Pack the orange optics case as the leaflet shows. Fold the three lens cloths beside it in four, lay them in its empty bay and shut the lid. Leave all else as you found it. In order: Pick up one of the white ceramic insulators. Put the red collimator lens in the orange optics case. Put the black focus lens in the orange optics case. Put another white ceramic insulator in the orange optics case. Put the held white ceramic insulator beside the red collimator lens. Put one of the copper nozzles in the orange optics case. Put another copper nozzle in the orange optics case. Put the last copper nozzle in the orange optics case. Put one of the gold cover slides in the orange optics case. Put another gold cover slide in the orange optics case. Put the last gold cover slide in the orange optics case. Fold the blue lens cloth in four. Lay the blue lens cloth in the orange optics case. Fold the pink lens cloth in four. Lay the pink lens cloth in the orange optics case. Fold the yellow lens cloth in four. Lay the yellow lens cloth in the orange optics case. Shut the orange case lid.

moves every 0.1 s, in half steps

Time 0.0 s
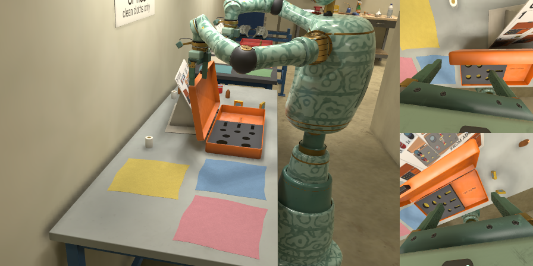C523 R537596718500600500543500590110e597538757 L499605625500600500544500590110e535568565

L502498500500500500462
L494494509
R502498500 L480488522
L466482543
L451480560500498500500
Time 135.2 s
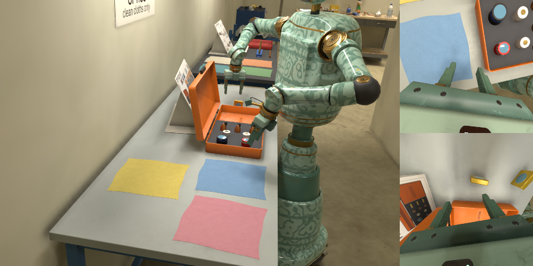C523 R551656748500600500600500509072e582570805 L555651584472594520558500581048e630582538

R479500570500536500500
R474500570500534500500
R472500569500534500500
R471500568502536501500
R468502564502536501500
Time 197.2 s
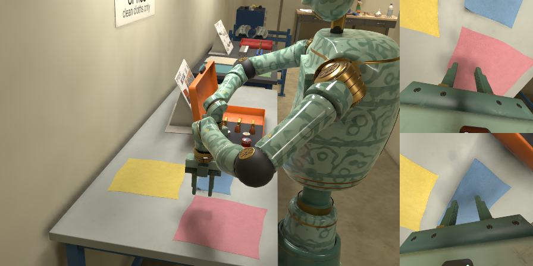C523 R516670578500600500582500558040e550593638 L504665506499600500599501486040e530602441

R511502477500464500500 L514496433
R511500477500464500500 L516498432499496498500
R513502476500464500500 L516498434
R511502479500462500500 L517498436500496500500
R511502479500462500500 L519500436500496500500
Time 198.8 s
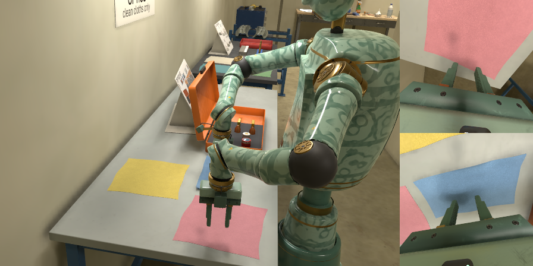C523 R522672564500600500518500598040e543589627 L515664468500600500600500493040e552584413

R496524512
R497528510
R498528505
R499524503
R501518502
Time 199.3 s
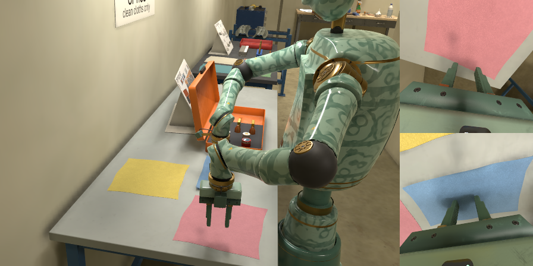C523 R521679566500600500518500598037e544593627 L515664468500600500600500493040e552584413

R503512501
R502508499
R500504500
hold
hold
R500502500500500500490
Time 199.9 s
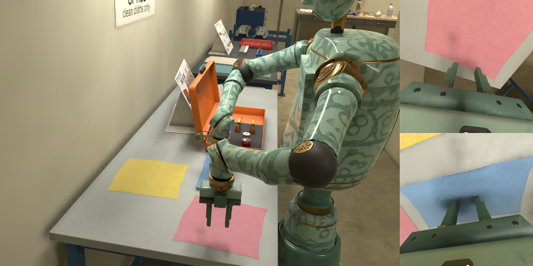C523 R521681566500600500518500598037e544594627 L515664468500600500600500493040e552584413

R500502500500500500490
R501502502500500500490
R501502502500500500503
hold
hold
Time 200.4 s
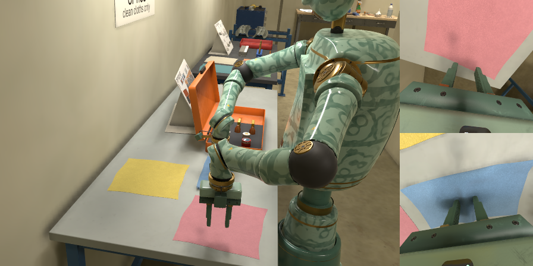C523 R521681566500600500518500598030e544594627 L515664468500600500600500493040e552584413

R501502502500500500490
R501502502500500500490
hold
hold
R502502499500500500490
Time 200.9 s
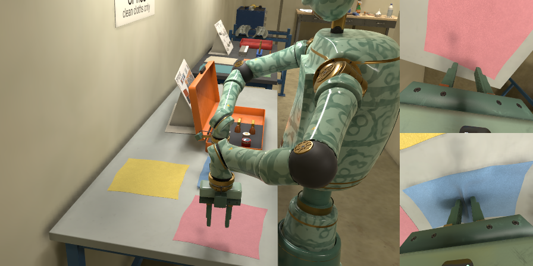C523 R521681566500600500518500598013e544594627 L515664468500600500600500493040e552584413

R502502499500500500490
R501502502500500500494
R501502502500500500494
R503502501500500500495
R503502501500500500495
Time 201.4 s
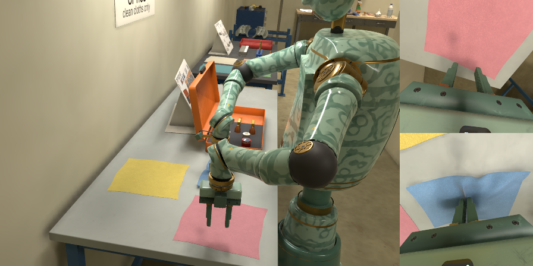C523 R521680566499600500518500598003e544594627 L515664468500600500600500493040e552584413

hold
R500502500
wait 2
R501494502
R500486500
R502476499499500498500
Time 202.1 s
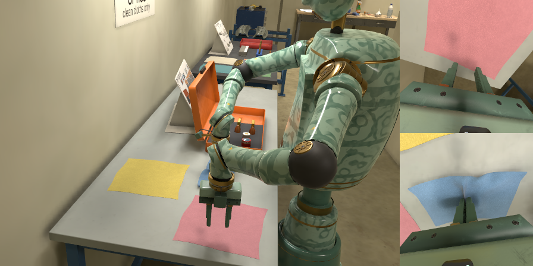C523 R521679566499600500518500598003e544593627 L515664468500600500600499493040e552584413

R502466499
R500454500
R502448499
R502444499e495470510
R503442501e495470510
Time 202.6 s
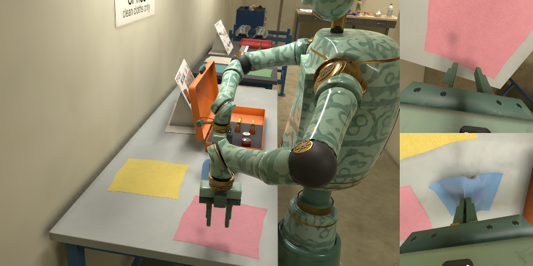C523 R521665566500600500518500598003e543586630 L515664468500600500600500493040e552584413

R503442501e495468508
R502442499e495466508
R503442501502502499500e495464508
R506444504501506497500e497468510
R510442505499512498500e501470515
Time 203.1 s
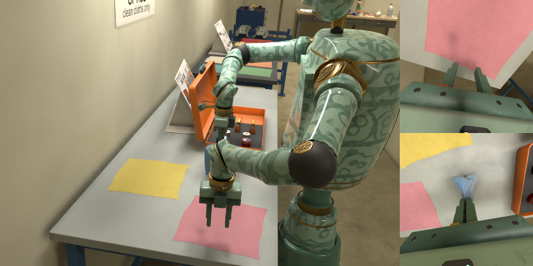C523 R522650567500600500521500598003e542577633 L515664468501600500600499493040e552584413

R511446507500516500500e504472516
R511456507500516500500
R508470505502512499500
R503484503
hold
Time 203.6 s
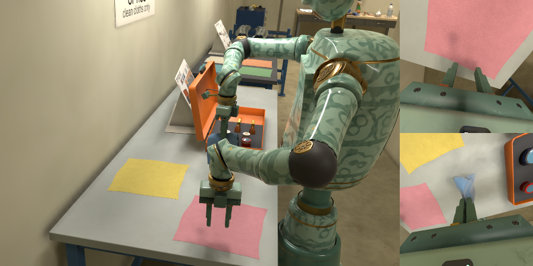C523 R524641568500600500531500595003e542571636 L515664468500600500600500493040e552584413

hold
hold
hold
R502498499
hold
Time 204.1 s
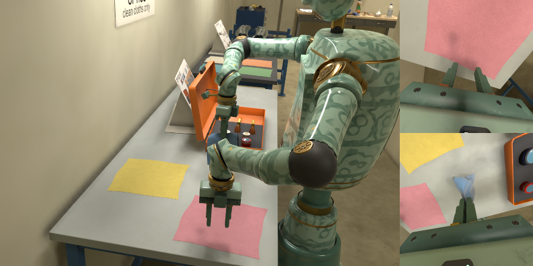C523 R524641568500600501531499595003e542571636 L515664468500600500600500493040e552584413

hold
hold
hold
hold
hold
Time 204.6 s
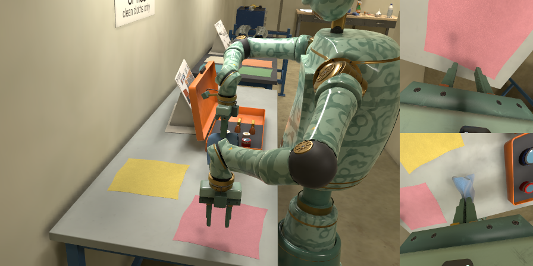C523 R524641568500600501531499595003e542571636 L515664468500600500600500493040e552584413

hold
hold
hold
hold
hold
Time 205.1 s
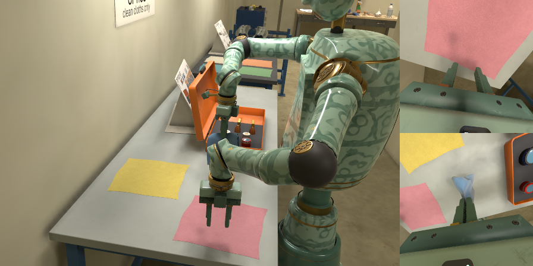C523 R524641568500600501531499595003e542571636 L515664468500600500600500493040e552584413

hold
hold
hold
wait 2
R506494515500506500500
R511486534498514501500
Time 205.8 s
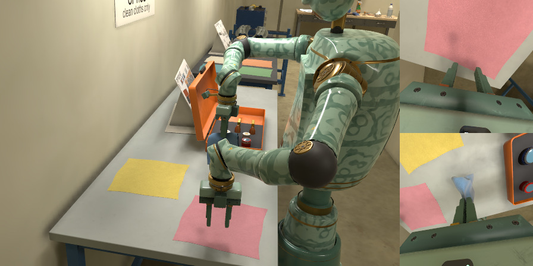C523 R524640569500600501532499595003e543571637 L515664468500600500600499493040e552584413

R516476554498522501500
R518470568500528500500
R521470573500530500500
R521476575500530500500
R521482580499530498500
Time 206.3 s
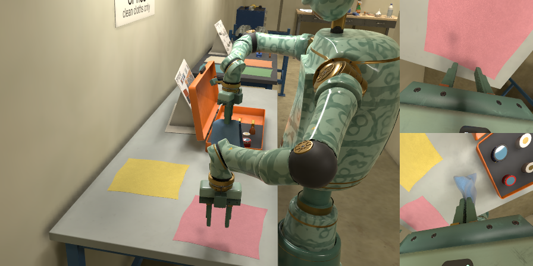C523 R529634587499600499555501584003e555567654 L515664468500600500600500493040e552584413

R519486587501532497500
R520492589502532499500
R520496589500530500500
R520498589500530500500
R520498589502530499500
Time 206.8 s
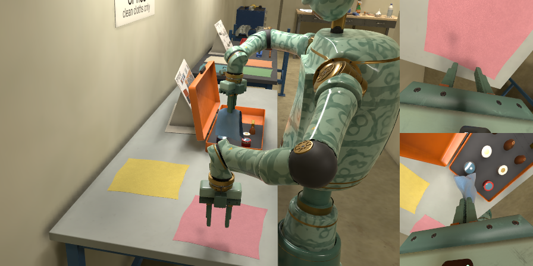C523 R534631611500600499577501564003e576565669 L515664468500600500600500493040e552584413

R518500589502530499500
R518500589502530499500
R518500589502530499500
R516500590500528500500
R514500591500528500500
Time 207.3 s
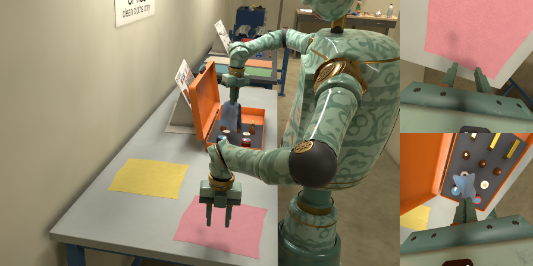C523 R539632635500600499591501541003e598565676 L515664468500600500600500493040e552584413

R516500590502528499500
R514502591502526499500
R514502591500526500500
R513502589500526500500
R513502589502526499500
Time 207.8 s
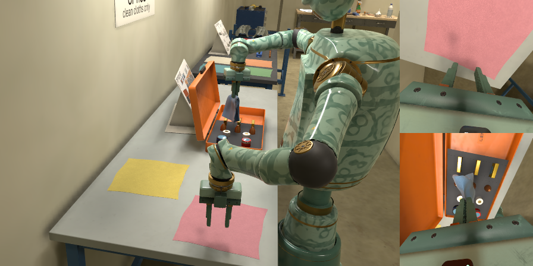C523 R543632660500600499599500516003e612565677 L515664468500600500600500493040e552584413

R514504591502526499500
R513504589502526499500
R511506588500522500500
R509510584500520500500
R508514574502516499500
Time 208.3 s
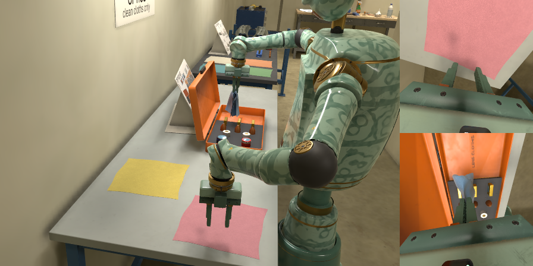C523 R546634682500600499600500496003e616565677 L515664468500600500600500493040e552584413

R507516566503512501500
R505518560503510501500
R505520560502508499500
R502522559500508500500
R504522556500508500500
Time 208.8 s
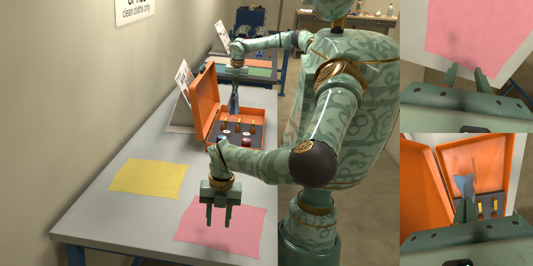C523 R548639700500600499599499485003e613566677 L515664468500600500600500493040e552584413

R504518545503506501500
R503512533503504501500
R502506516
R499500504
hold
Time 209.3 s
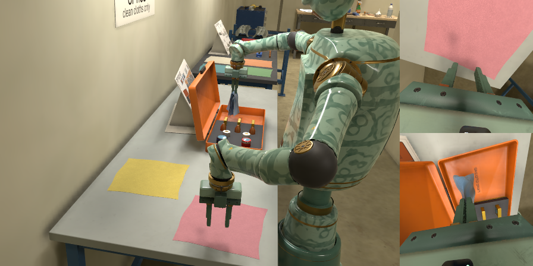C523 R548642709500600499598500481003e610567677 L515664468500600500600500493040e552584413

hold
hold
hold
hold
hold
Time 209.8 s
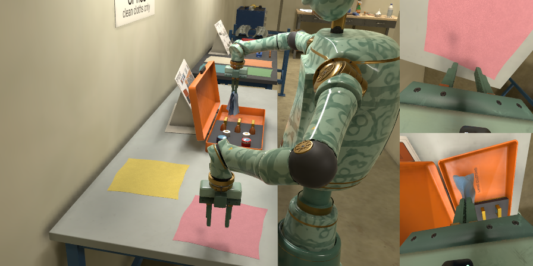C523 R548642709500600500598500481003e610567677 L515664468500600500600500493040e552584413

hold
hold
R491506505
R483512513
R480516514
R480518514
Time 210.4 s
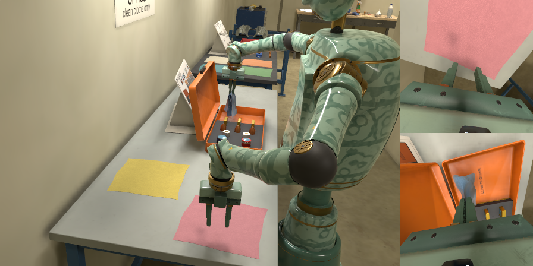C523 R545645711500600499598500481003e605568677 L515664468500600500600500493040e552584413

R486516509e471502498
R493514505
R504510501
R514512497
R526518495
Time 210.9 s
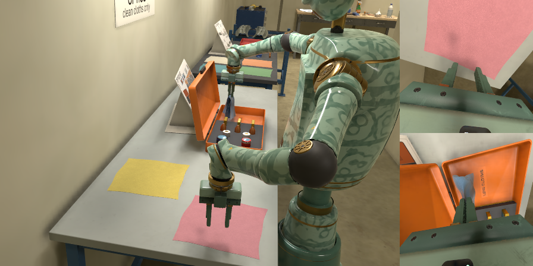C523 R545649712500600500598500481003e602569676 L515664468500600500600500493040e552584413

R536524493
R540528494
R542532493
R543536490
R544538492
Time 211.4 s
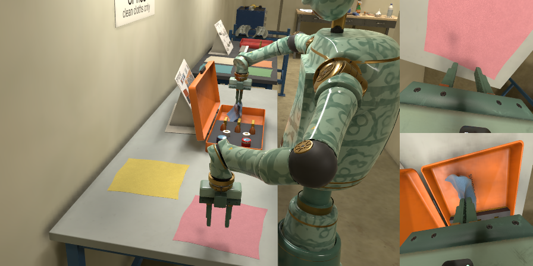C523 R557658710500600500598500481003e610569677 L515664468500600500600500493040e552584413

R544538492500500500500
R543538490
R543538490
R542536491
R540536492
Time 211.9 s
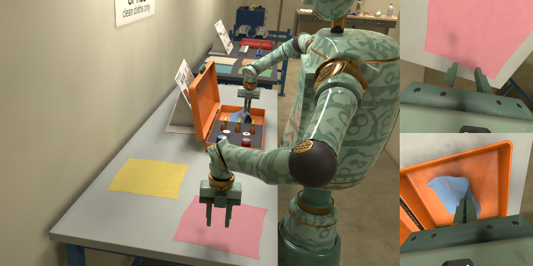C523 R568669708500600500598500481003e616570676 L515664468500600500600500493040e552584413

R538536494
R536532493
R530526493
R524520496
R519516495
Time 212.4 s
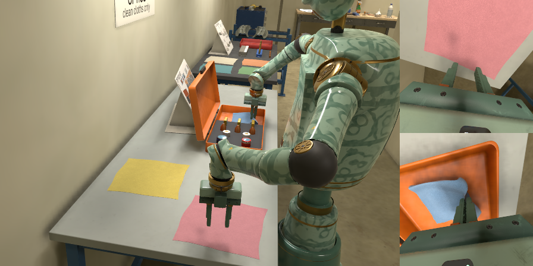C523 R576676706500600500598500481003e618571676 L515664468500600500600500493040e552584413

R512508498
R508504499
R506504500
hold
R501504502
hold
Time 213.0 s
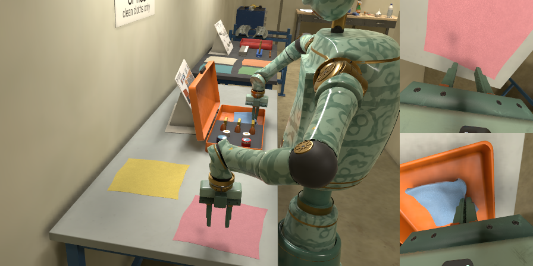C523 R578677706500600500598500481003e618570676 L515664468500600500600500493040e552584413

hold
R506500500
R514498497
R518500498
R519500495
R518502496
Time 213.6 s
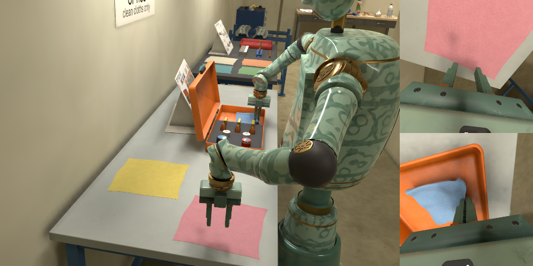C523 R581677705500600500598500481003e621569676 L515664468500600500600500493040e552584413

R514506497
hold
R504502499500500500490
hold
R504502501499500498500
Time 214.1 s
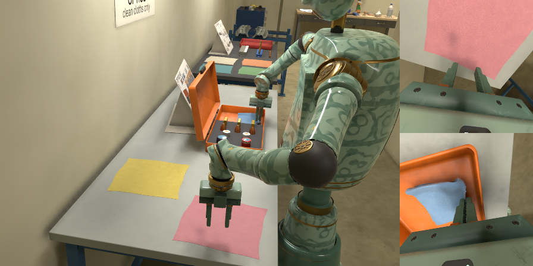C523 R582677704499600500598501481003e622569676 L515664468500600500600500493040e552584413

hold
hold
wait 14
R504502499499500498513
hold
R506498498
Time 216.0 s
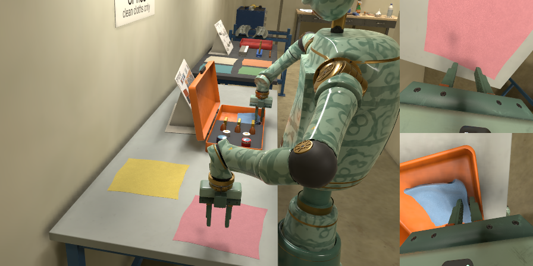C523 R583677704500600500598500481016e622569676 L515664468500600500600500493040e552584413

R506490498
R504476499
R500464500
R496448499
R490436495500500500508
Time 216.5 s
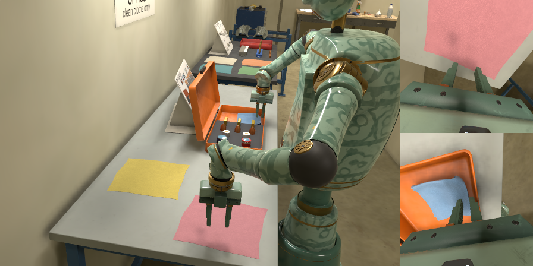C523 R583670704500600500598500481016e627565675 L515664468500600500600500493040e552584413

R481432488e532484495
R476436486e524492495
R481460490
hold
hold
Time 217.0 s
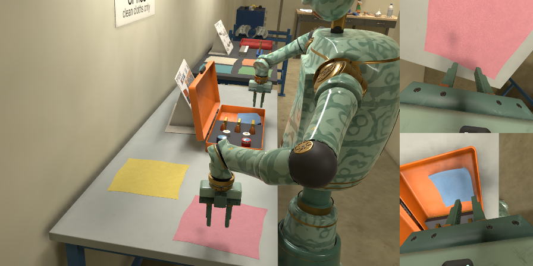C523 R579657702500600500598500481024e632562674 L515664468500600500600500493040e552584413

hold
R491498480500500500514
R479496459500502500500
R467492438
R458492421
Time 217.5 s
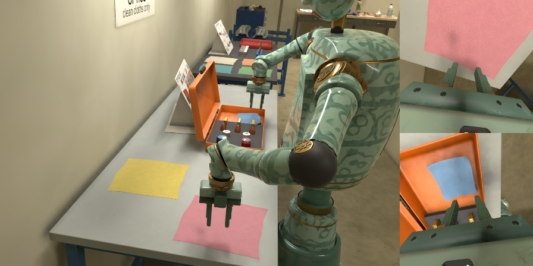C523 R575656694500600500598500480038e632562674 L515664468500600500600500493040e552584413

R456492414
R456490414498502501500
R458490413
R457492411
R461494410
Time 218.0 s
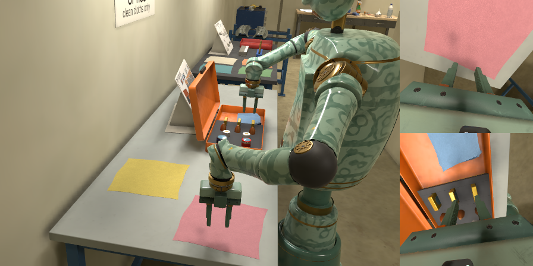C523 R564654673500600500598500479038e625565676 L515664468500600500600500493040e552584413

R464496409
R468498407497502499500
R471498404
R475498403500502500500
R479500401e435524498
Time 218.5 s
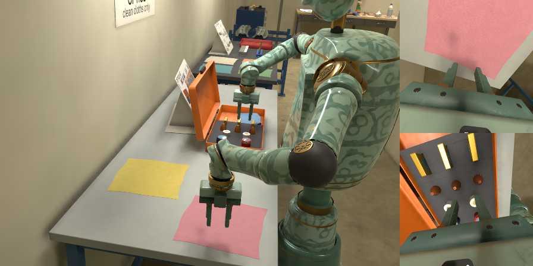C523 R554654645501600500598499478038e612571677 L515664468500600500600500493040e552584413

R479502401e428520496
R478500404
R478500404
R479502401498502501500
R479502401
